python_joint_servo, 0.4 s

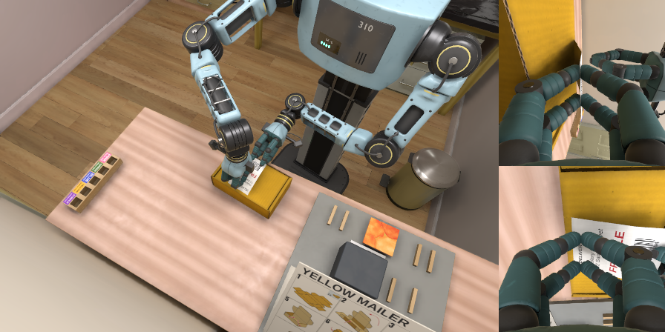R joints 69 25 -83 87 70 -87 -123, 492 -71 118, 3 0 -100, -100 -7 -3, 0, tips 19 -8 129, 19 6 128, -19 5 128, -19 -8 128. L joints 26 5 -94 94 -51 -95 -86, 401 -61 112, 97 4 -23, 23 1 97, 0, tips 19 3 130, 19 -7 130, -19 -6 130, -19 4 130. Torso joints 804. Base. Camera 776 195 911, -38 -29 -88, -61 79 0
right.servo_j([1.205, 0.431, -1.443, 1.519, 1.214, -1.510, -2.139])
right.gripper.move(0.000)
right.move_thumb(0.019, -0.008, 0.129)
right.move_index(0.019, 0.006, 0.128)
right.move_middle(-0.019, 0.005, 0.128)
right.move_ring(-0.019, -0.008, 0.128)
left.servo_j([0.451, 0.090, -1.639, 1.641, -0.888, -1.653, -1.500])
left.gripper.move(0.000)
left.move_thumb(0.019, 0.003, 0.130)
left.move_index(0.019, -0.007, 0.130)
left.move_middle(-0.019, -0.006, 0.130)
left.move_ring(-0.019, 0.004, 0.130)
torso.move(0.804)
base.move(0.000, 0.000, 0.000)

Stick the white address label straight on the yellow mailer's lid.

right.servo_j([1.163, 0.390, -1.469, 1.477, 1.173, -1.457, -2.135])
right.move_thumb(0.019, 0.003, 0.123)
right.move_index(0.019, -0.010, 0.118)
right.move_middle(-0.019, -0.012, 0.117)
right.move_ring(-0.019, 0.009, 0.118)
left.servo_j([0.450, 0.091, -1.638, 1.642, -0.887, -1.653, -1.500])
left.move_thumb(0.019, -0.018, 0.117)
left.move_index(0.019, 0.029, 0.102)
left.move_middle(-0.019, 0.029, 0.103)
left.move_ring(-0.019, -0.031, 0.102)
